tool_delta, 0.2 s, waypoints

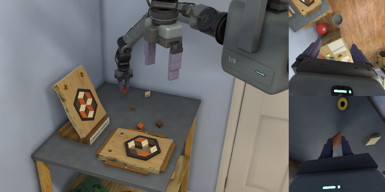R -101 930 1687, -1 100 0, 87 0 49, 30. L 51 367 785, 0 100 0, 55 0 -84, 94. Base. Camera 1839, 1 50 86, 100 -2 0

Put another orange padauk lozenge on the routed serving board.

R450484475499499479489 L501500500 B500500500
